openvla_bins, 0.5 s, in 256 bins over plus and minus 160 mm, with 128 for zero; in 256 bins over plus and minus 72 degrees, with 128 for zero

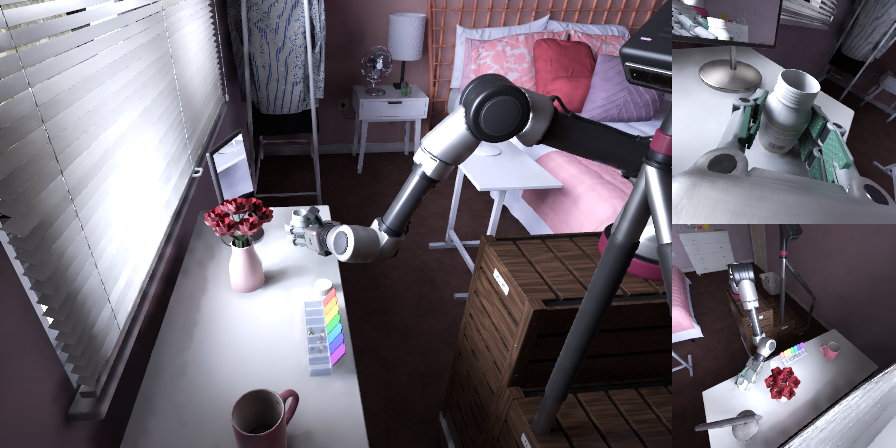R -94 16 1138, -55 -12 83, 81 -31 50, 51. Camera 667, 1 -85 -53

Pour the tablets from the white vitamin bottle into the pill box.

140 127 118 128 128 128 94
